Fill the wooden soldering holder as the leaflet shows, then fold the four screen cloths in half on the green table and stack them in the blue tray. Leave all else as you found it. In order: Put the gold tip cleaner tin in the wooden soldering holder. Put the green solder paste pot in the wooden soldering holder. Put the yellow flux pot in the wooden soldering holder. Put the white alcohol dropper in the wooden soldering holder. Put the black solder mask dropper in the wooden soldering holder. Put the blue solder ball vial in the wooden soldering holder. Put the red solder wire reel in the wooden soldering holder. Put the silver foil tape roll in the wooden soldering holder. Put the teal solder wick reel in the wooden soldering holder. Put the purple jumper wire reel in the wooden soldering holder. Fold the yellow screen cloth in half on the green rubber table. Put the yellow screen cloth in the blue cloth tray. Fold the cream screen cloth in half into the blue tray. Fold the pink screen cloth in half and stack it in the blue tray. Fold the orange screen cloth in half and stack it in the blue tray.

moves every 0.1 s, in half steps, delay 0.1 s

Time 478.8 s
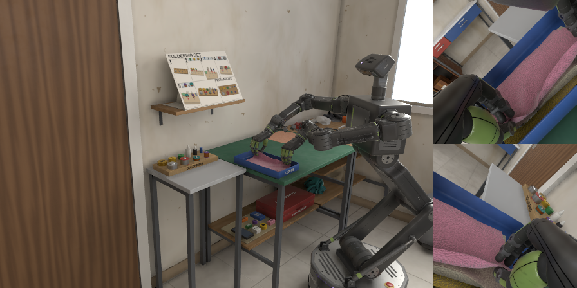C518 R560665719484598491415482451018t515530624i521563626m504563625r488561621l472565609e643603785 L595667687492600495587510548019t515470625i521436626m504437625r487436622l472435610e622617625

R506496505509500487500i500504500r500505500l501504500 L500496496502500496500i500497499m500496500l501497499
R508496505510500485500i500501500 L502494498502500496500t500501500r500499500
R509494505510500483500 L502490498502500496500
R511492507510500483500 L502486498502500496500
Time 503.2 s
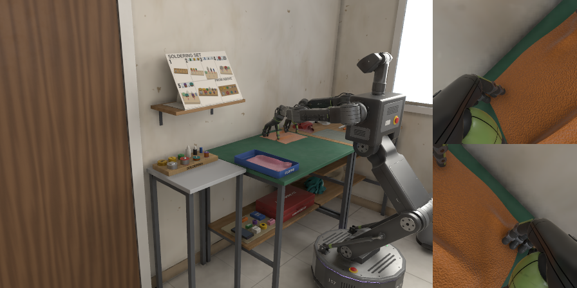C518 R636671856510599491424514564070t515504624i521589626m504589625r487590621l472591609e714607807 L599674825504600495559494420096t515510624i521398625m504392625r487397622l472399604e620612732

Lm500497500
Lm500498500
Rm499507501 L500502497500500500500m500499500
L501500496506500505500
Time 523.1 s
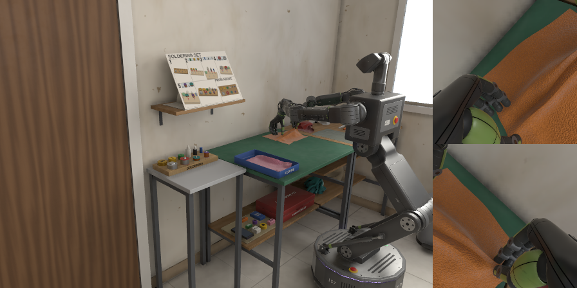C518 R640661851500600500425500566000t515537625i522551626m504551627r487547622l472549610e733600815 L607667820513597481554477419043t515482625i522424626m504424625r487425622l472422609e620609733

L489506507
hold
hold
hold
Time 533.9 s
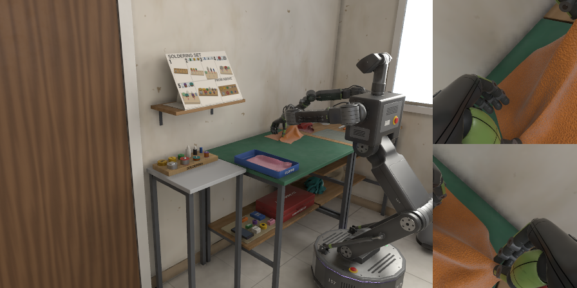C518 R640651851500600500425500566000t515537625i522551626m504551627r487547622l472549610e733596815 L611669822498600502551503414052t514487625i521420626m504420625r487419622l473417610e610613724

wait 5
L500498497
hold
hold
L497498500495500496500t501504500i500496500m500496500r500496500l500496500
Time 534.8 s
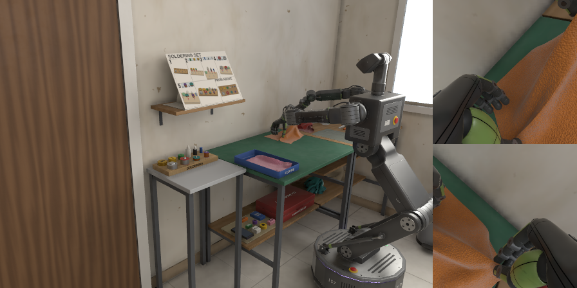C518 R640651851500600500425500566000t515537625i522551626m504551627r487547622l472549610e733596815 L610670822499600502551502414052t514487625i521420626m504420625r487419622l473417610e610613724

L498498503491502493500
L498498509486502492500
L498500509483502492500
L498502509483502492500i500499500m500499500
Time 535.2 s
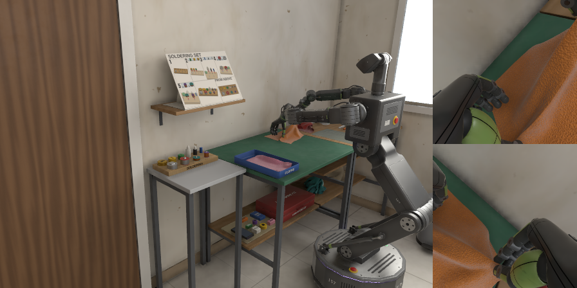C518 R640651851500600500425500566000t515537625i522551626m504551627r487547622l472549610e733596815 L610670823504600493550492414059t515491625i521416626m504416625r487415622l473413610e616612729

L499506507486502492500
L500508503492500494500
L500510500495500496500
L500506497
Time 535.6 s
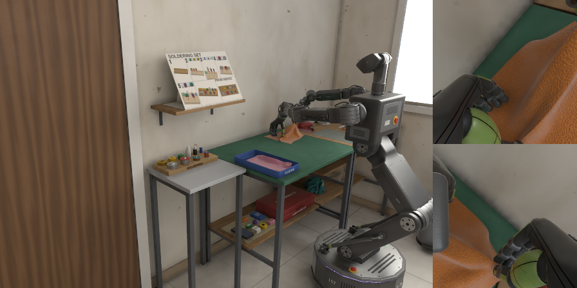C518 R640651851500600500425500566000t515537625i522551626m504551627r487547622l472549610e733596815 L610672825510598484548481414060t515491625i521416626m504416625r487415622l473413610e624611735

L501502496
hold
hold
L501498496
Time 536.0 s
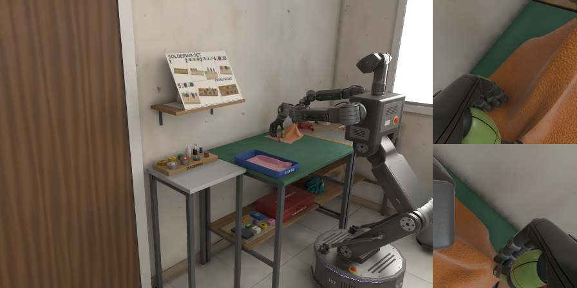C518 R640651851500600500425500566000t515537625i522551626m504551627r487547622l472549610e733596815 L610673825510598484548481414060t515491625i521416626m504416625r487415622l473413610e624611735

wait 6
L499498494
L499500494
L502502494
hold
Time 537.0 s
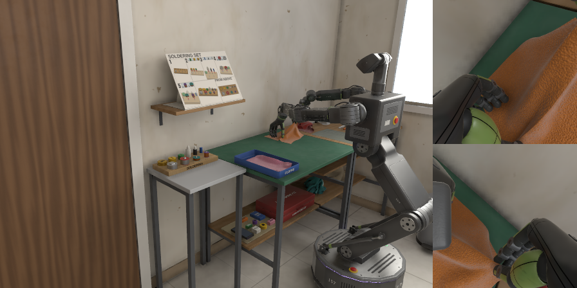C518 R640651851500600500425500566000t515537625i522551626m504551627r487547622l472549610e733596815 L610673825509598484548482414061t515491625i521415625m504416625r487415622l473413610e624612735

hold
L503502492
L506502489
L507500488i500501500
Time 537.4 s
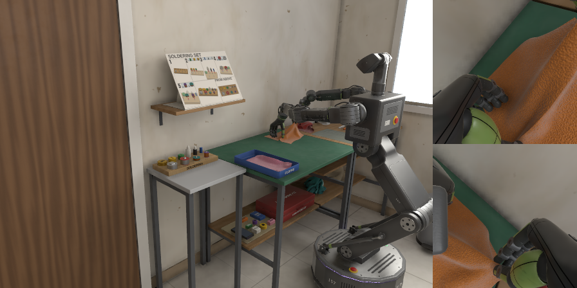C518 R640651851500600500425500566000t515537625i522551626m504551627r487547622l472549610e733596815 L610673824509598485548482414062t515491625i521413625m504416625r487415622l473413610e622612734

L508500486i500501500r500503500l500503500
L508502486t500495500i500504500m500501500r500505500l500505500
L508500486t500490499i500507500m500503500
L508500486t500499500i500502500m500501500
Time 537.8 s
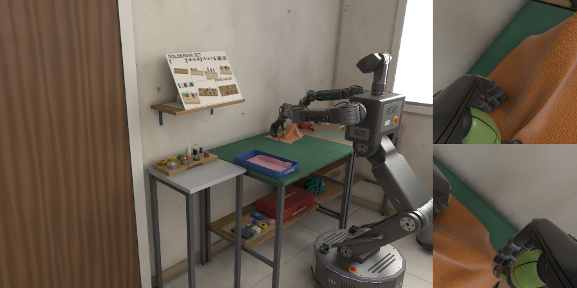C518 R640651851500600500425500566000t515537625i522551626m504551627r487547622l472549610e733596815 L612673822509598485548482414056t515486625i521415625m504417625r487419622l473418610e619613732

L507500488t500504500i500502500m500499500r500496500l500495500
L506500489l500495500
hold
Li501503500
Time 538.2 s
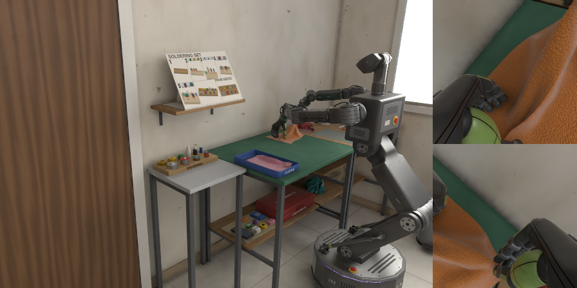C518 R640651851500600500425500566000t515537625i522551626m504551627r487547622l472549610e733596815 L613673821509598484548482414060t515490625i521414625m504416625r487416622l473413610e618613731

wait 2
L501496496t500497500m500501500r500505500l500506500
L502494497499500502500t500491499i500505500m500502500
L504494498502502504500t500497500i500502500m500501500
L507492501506504505500t500502500i500501500m500501500r500498500l500497499
L510494500511504506500
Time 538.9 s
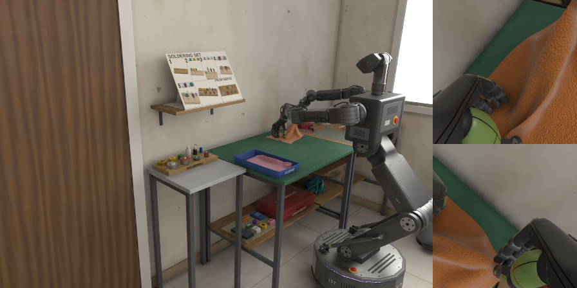C518 R640651851500600500425500566000t515537625i522551626m504551627r487547622l472549610e733596815 L613673821507599485548483414053t515485624i521418625m504417625r487420622l473419610e617613730

L513498503513506506500t500502500
L513502503515506507500l500499500
L510502503515506507500
L512504504513504506500
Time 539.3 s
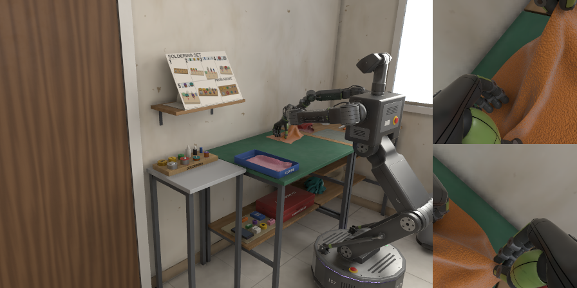C518 R640651851500600500425500566000t515537625i522551626m504551627r487547622l472549610e733596815 L615673823502600495545494411055t515488624i521418625m504418625r487418622l473415609e614615727

L509504502509504505500
L506504499
L502504497
hold
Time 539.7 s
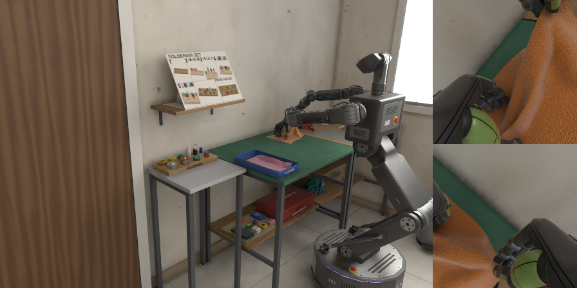C518 R640651851500600500425500566000t515537625i522551626m504551627r487547622l472549610e733596815 L617674824499600500543500410055t515488624i521418625m504418625r487418622l473415609e613616726

L500502497
hold
hold
hold
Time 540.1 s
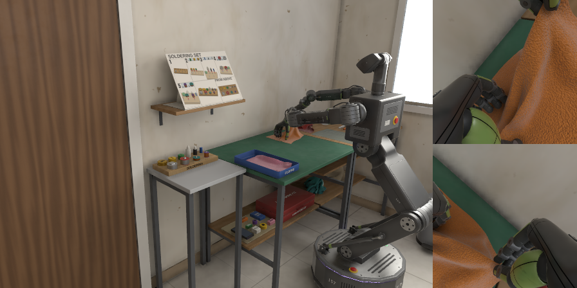C518 R640651851500600500425500566000t515537625i522551626m504551627r487547622l472549610e733596815 L617675824499600500543500410056t515488624i521418625m504418625r487418622l473415609e614616726

L501498496503500500500t500495500i500505500m500505500r500505500l500506500
L501496496504500501500
L501496496t500495500i500505500m500505500r500505500l500506500
Lt500496500i500505500m500505500r500506500l500506500
L501498496t500496500i500505500m500505500r500506500l500506500
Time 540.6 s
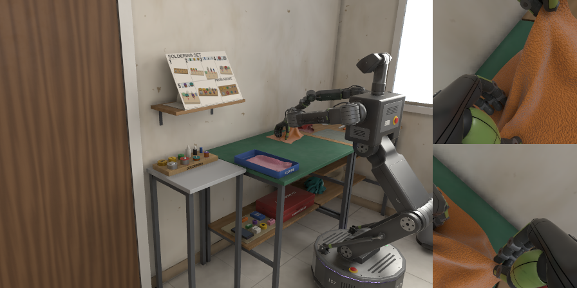C518 R640651850500600500425500566000t515537625i522551626m504551627r487547622l472549610e733596815 L617675824499600501543502410046t515484624i521423625m504423625r487423622l472422609e613617725

Lt500496500i500504500m500505500r500506500l500505500
Lt500495500i500504500m500505500r500506500l500505500
L501498496t500495500i500504500m500505500r500506500l500505500
Lt500495500i500504500m500505500r500506500l500505500
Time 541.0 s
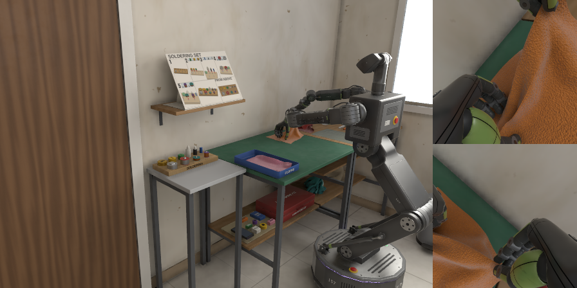C518 R640651850500600500425500566000t515537625i522551626m504551627r487547622l472549610e733596815 L617675823499600501543502410036t515481625i521429625m504430625r487431622l472430609e613617725

Lt500495500i500505500m500505500r500506500l500505500
L501498496t500494500i500505500m500505500r500506500l500505500
Lt500494500i500505500m500505500r500506500l500505500
Lt500494500i500505500m500505500r500506499l500505500
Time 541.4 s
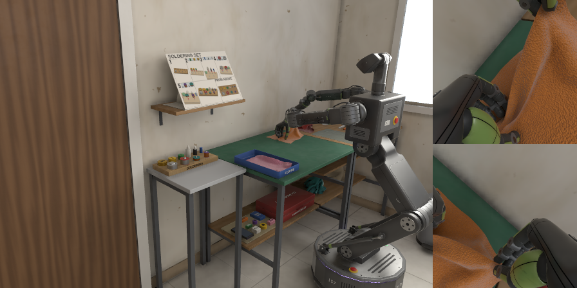C518 R640651851500600500425500566000t515537625i522551626m504551627r487547622l472549610e733596815 L617674823499600501543502410024t515475625i521435625m504437625r487440622l472437609e612617725

L501498496t500493500i500505500m500505500r500506499l500505500
Lt500493499i500505500m500505500r500506500l500505500
Lt500493500i500505500m500505500r500505500l500505500
Lt500493500i500506500m500505500r500505500l501505500
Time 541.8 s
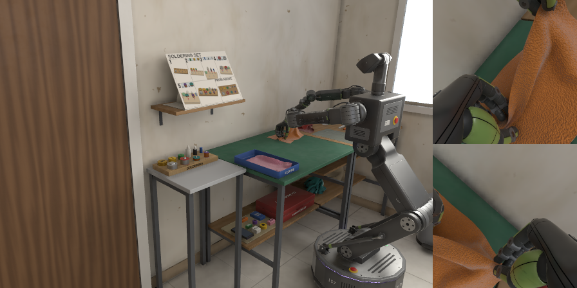C518 R640651851500600500425500566000t515537625i522551626m504551627r487547622l472549610e733596815 L617674823499600501543502410012t515469625i521440626m504443625r487447622l472443609e612617724

Lt500494500i500506500m500505500r500505500l501505500
Lt500492500i500507500m500505500r500504500l500505500
Lt500492499i500507499m500506499l500504500
L500500497t500491499i499509498m500507499
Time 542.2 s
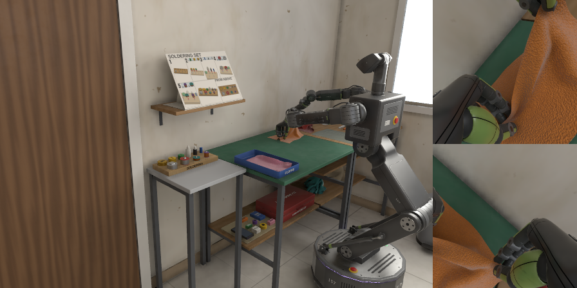C518 R640651851500600500425500566000t515537625i522551626m504551627r487547622l472549610e733596815 L618674823499600502543502410002t515464626i522446627m504447627r487452622l472449609e612617725

Lt500492498i499506498m500504498
Lt501485495i499510497m500506497
Lt502477492i499512496m500507496
Lt502475491i498513495m501508496
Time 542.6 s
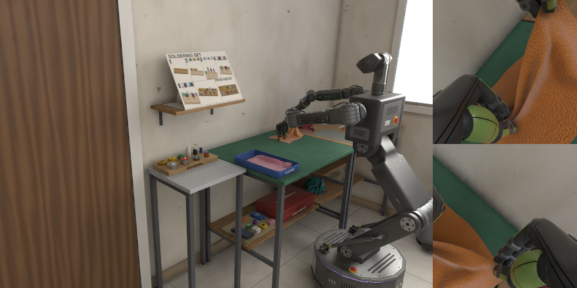C518 R640651851500600500425500566000t515537625i522551626m504551627r487547622l472549610e733596815 L618674823499600502543502410000t516463626i522448626m503448627r487453622l472451609e612617725

Lm501508496
hold
R500494497500504500500 L499496494
R501490496500508500500 L497490495500502500500
R502486497500514500500 L497480495500504500500
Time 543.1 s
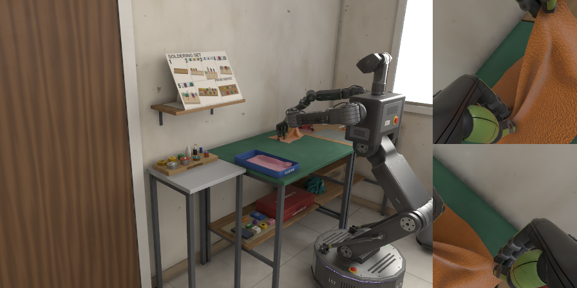C518 R640651850500600500427500568000t515537625i522551626m504551627r487547622l472549610e732595815 L617673823499600502542502409000t515463626i520448626m504448627r487453622l472451609e612616724

R504482498500516500500 L498474496498506499500
R502480497500518500500 L498472496498506499500
R502480497502518501500 L498472496498506499500
R502482497500518500500 L498472496
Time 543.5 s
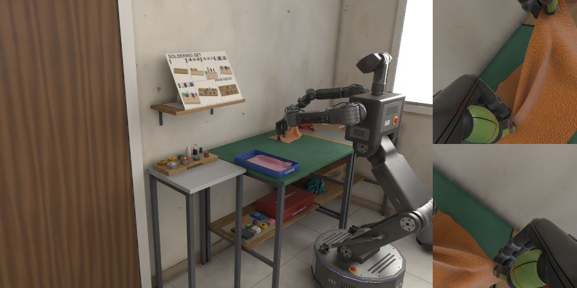C518 R640647850500600500437500577000t515537625i522551626m504551627r487547622l472549610e732593814 L617668822500600501538501408000t515463626i520448626m504448627r487453622l472451609e610614724

R504482495500516500500 L497470495500504500500e494482501
R504482495501514498500 L495468496500506500500e494478501
R502482494501510498500 L495464496
R502482494500506500500 L495464493498502499500
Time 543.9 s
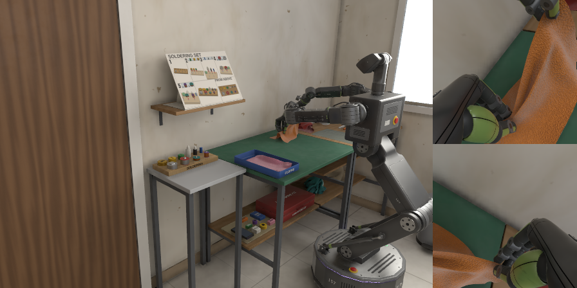C518 R641644850500600500444500583000t515537625i522551626m504551627r487547622l472549610e731591814 L616662822500600501535501407000t515463626i520448626m504448627r487453622l472451609e609610723

R505482494 L494462495
R505480494500502500500 L494458495
R502480494500502500500 L492460494
R502482494500502500500 L492460494500502500500
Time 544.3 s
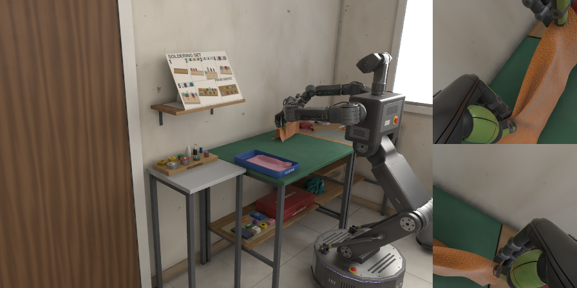C518 R641640849500600500447500585000t515537625i522551626m504551627r487547622l472549610e731589814 L614654822500600500535500406000t515463626i520448626m504448627r487453622l472451609e608606723

R502482494500502500500 L495462493
R504484495500502500500 L497468495
R504488495 L498478496
L498488496
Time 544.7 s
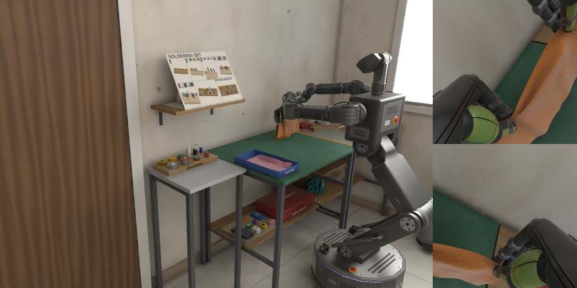C518 R642638849500600500448500585000t515537625i522551626m504551627r487547622l472549610e732588814 L613648821500600500534500406000t515463626i520448626m504448627r487453622l472451609e607603722

L500494497
hold
hold
hold
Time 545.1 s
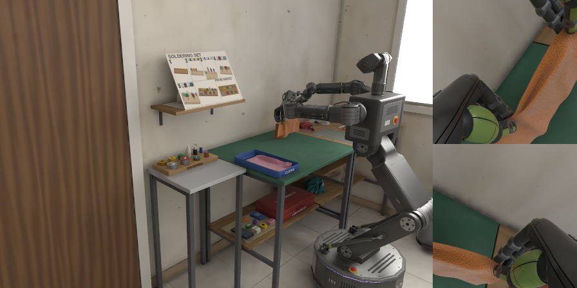C518 R642638848500600500448500585000t515537625i522551626m504551627r487547622l472549610e732587814 L613647821501600500534500406000t515463626i520448626m504448627r487453622l472451609e607603722

hold
R500498497 L501498498
hold
hold
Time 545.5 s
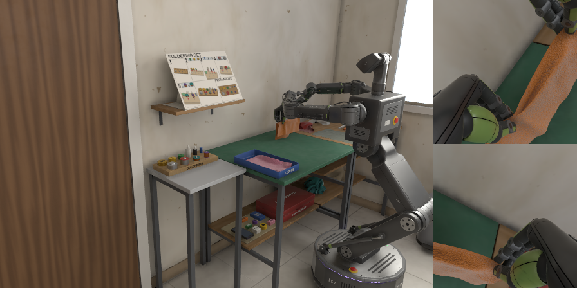C518 R642638848500600500448500585000t515537625i522551626m504551627r487547622l472549610e732588814 L613647821500600500534500406000t515463626i520448626m504448627r487453622l472451609e607603722

hold
hold
R500496497
hold
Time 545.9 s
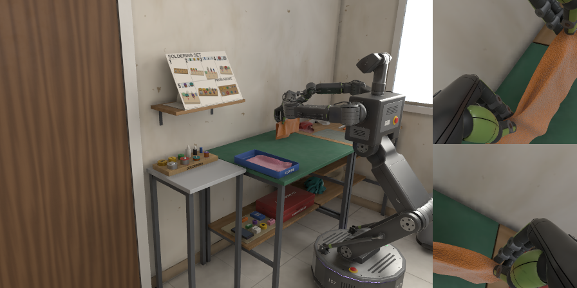C518 R642638848500600500448500585000t515537625i522551626m504551627r487547622l472549610e731588814 L613647821500600500534500406000t515463626i520448626m504448627r487453622l472451609e607603722

hold
hold
hold
hold
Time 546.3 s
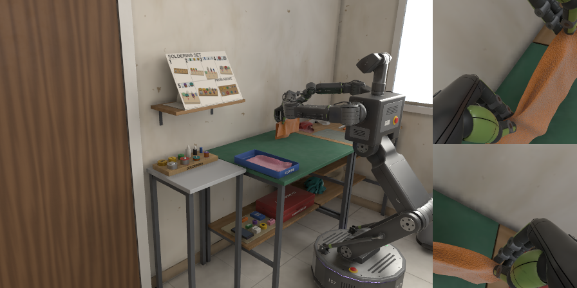C518 R642638848500600500448500585000t515537625i522551626m504551627r487547622l472549610e731587814 L613647821500600500534500406000t515463626i520448626m504448627r487453622l472451609e607603722

hold
hold
hold
hold
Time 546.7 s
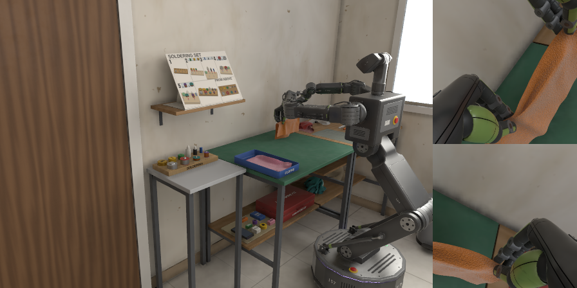C518 R642638848500600500448500585000t515537625i522551626m504551627r487547622l472549610e731587814 L613647821500600500534500406000t515463626i520448626m504448627r487453622l472451609e607603722

hold
hold
hold
R505504494 L504504495502502501500
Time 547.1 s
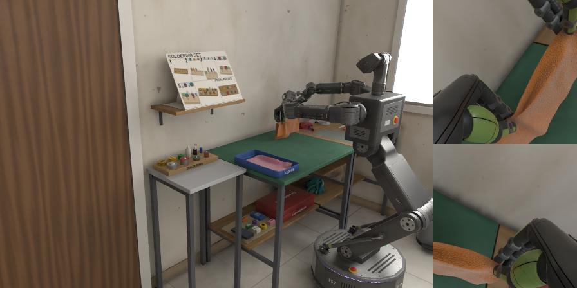C518 R642638848500600500448500585000t515537625i522551626m504551627r487547622l472549610e731587814 L613647821500600500534500406000t515463626i520448626m504448627r487453622l472451609e607603722

R507510491 L507508491
R513516487 L511514486503500502500
R517518482 L512518484506500502500
R520522478500502500500 L515520481506502502500
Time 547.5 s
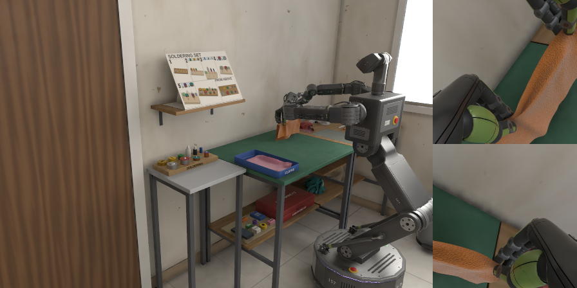C518 R644641846500600500448500585000t515537625i522551626m504551627r487547622l472549610e734589815 L615650819499600503533503406000t515463626i520448626m504448627r487453622l472451609e605605720

R523524475 L517518478504502501500
R524526473502500501500 L517518478506500502500e488510483
R523524475 L519518479506500502500
R523524475 L519518479506502502500
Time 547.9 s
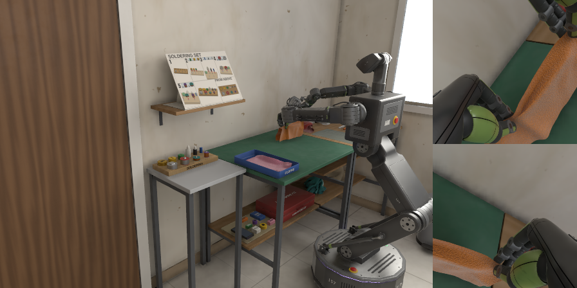C518 R649647841499600501448499586000t515537625i522551626m504551627r487547622l472549610e740591816 L619654815497600507533507406000t515463626i520448626m504448627r487453622l472451609e602608716

R523524475 L517520478506502502500
R521524473502502501500 L516520480506502502500
R521524473 L517518478506502502500
R521524473 L517518478506500502500
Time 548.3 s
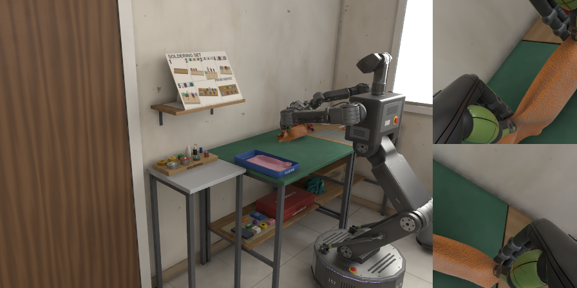C518 R653653836499600502449498586000t515537625i522551626m504551627r487547622l472549610e744593816 L623659811496599511531512406000t515463626i520448626m504448627r487453622l472451609e600612712

R523524475 L517518478507500501500
R523524475503500500500 L519520479507502501500
R523524475 L518518481506502502500
R523524475 L517518478504500501500
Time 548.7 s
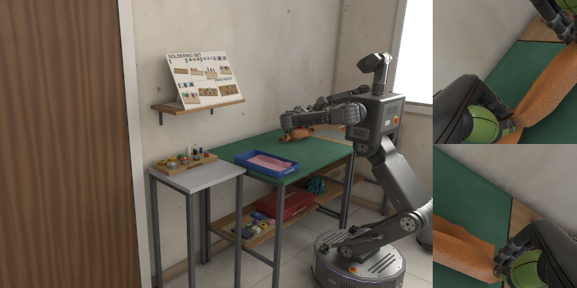C518 R658658831498600503449496586000t515537625i522551626m504551627r487547622l472549610e748596817 L626663807495599516530517406000t515463626i520448626m504448627r487453622l472451609e599616708

R523524475 L517518478506500502500
R521524473502500501500 L517520478506502502500
R520526475 L517520478506502502500e497514488
R521524476 L518520481506502502500
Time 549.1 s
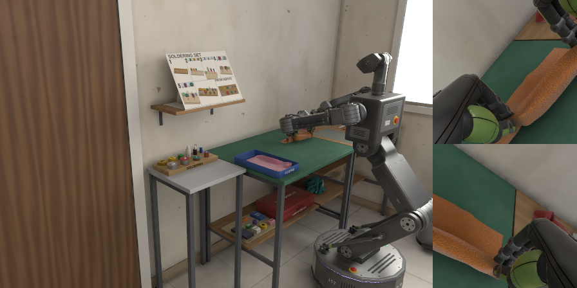C518 R663665826498600504449496586000t515537625i522551626m504551627r487547622l472549610e751599817 L631669803493598521529522407000t515463626i520448626m504448627r487453622l472451609e599620705

R523524475500502500500 L518518481506502502500
R520516478502502501500 L516514480504500501500
R516512480 L515510481504500501500
R511506486 L510504487504500501500
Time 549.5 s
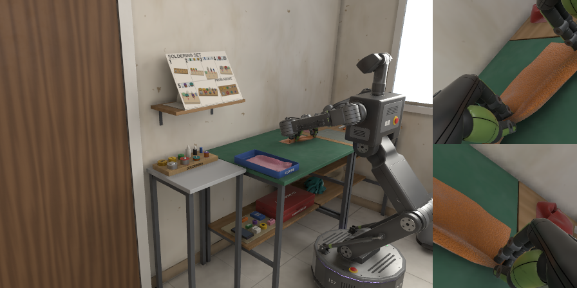C518 R667669822497600505450495586000t515537625i522551626m504551627r487547622l472549610e753601817 L634671799492597524529525408000t515463626i520448626m504448627r487453622l472451609e599624703

R507502491 L506504492
R504500495 L504500495
hold
R501498498
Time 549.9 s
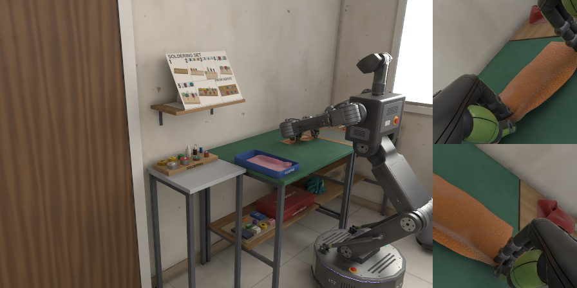C518 R668669821497600505450495586000t515537625i522551626m504551627r487547622l472549610e754602817 L634672799492597525529526408000t515463626i520448626m504448627r487453622l472451609e599625702

hold
R501496498 L500496497
R500486500 L500488497498500499500
R497474500 L500478497496500499500
R496462502498500499500 L501466498491500498500
R495454503e499472502 L502458497490500497500
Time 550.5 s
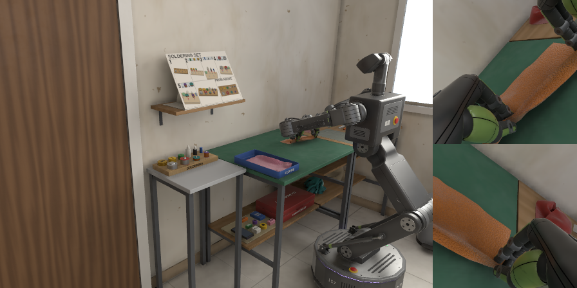C518 R668666821498600504450495586000t515537625i522551626m504551627r487547622l472549610e754599817 L634669798493597522529524407000t515463626i520448626m504448627r487453622l472451609e598622703

R493450505498500499500e500468500 L501454498490500497500e497478508
R493450505 L500454497490500497500e496462515
R495452503498500499500 L501456496488500496500
R493450505498500499500 L501452498490500497500
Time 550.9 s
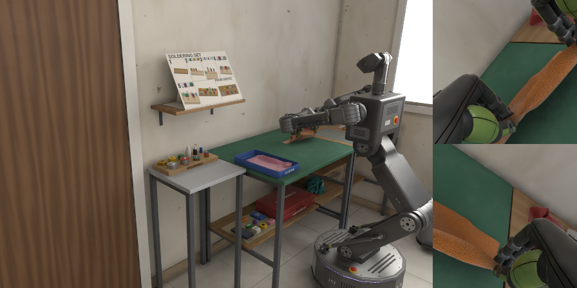C518 R666656823498600503450496586000t515537625i522551626m504551627r487547622l472549610e754593817 L635660798495599515529516406000t515463626i520448626m504448627r487453622l472451609e597614706

R495450506497498498500 L502454497490498497500
R495450503 L502456497490500497500
R493448505 L501454498490500497500
R495452503498500499500 L500456497490498497500
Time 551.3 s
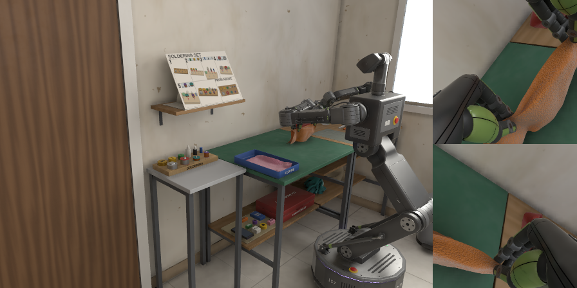C518 R665645824499600501449499586000t515537625i522551626m504551627r487547622l472549610e754588816 L635650798498600507529507405000t515463626i520448626m504448627r487453622l472451609e598608709

R496456505498496499500 L505458494491496495500
R496460502498492499500 L510464490494492498500
R498466499500486500500 L515468484497484500500e508474516
R500470497500480500500e517490498 L521472476498480499500
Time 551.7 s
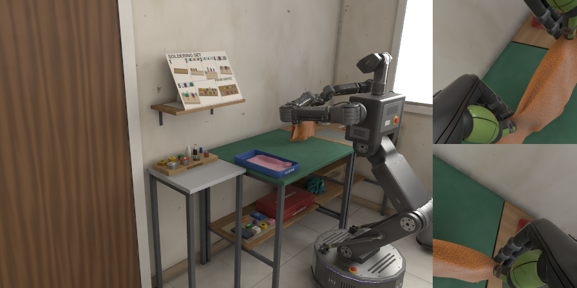C518 R664637825500600500445500584000t515537625i522551626m504551627r487547622l472549610e755585816 L637642796500600501534501406000t515463626i520448626m504448627r487453622l472451609e599603712

R501474496500476500500e517490498 L526474474500478500500
R498474496499476502500e517492498 L527474476500476500500
R498478496499476502500 L527478476500474500500
R498474496500476500500 L527476476500476500500
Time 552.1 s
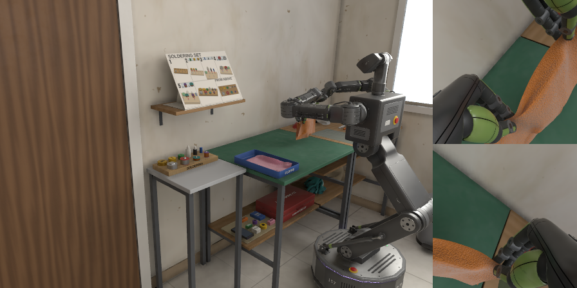C518 R664631824500600500432500573000t515537625i522551626m504551627r487547622l472549610e759584815 L642637791500600500550500413000t515463626i520448626m504448627r487453622l472451609e601599716

R498474493500476500500 L526474477500476500500
R496476492500476500500 L527476478500476500500
R498482493500482500500 L521482483500482500500
R499486494500488500500 L513486487500488500500e510478510
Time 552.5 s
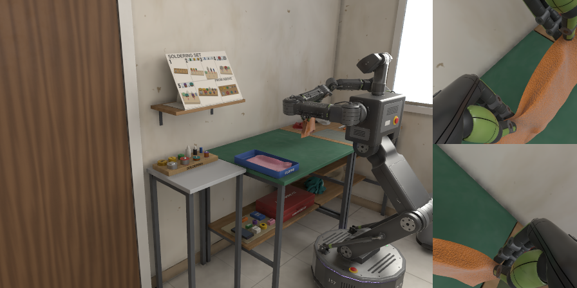C518 R664627824500600500420500560000t515537625i522551626m504551627r487547622l472549610e761583815 L648632787500600500565500424000t515463626i520448626m504448627r487453622l472451609e605596721

L506492492
R498496496500498500500 L502496494500498500500
hold
R500498497
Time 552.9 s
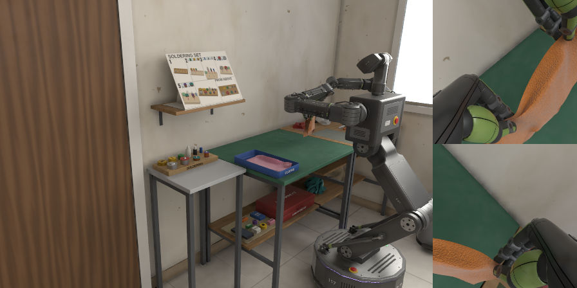C518 R664626823500600500417500556000t515537625i522551626m504551627r487547622l472549610e761583815 L649631786500600500568500426000t515463626i520448626m504448627r487453622l472451609e606594721

hold
hold
hold
hold
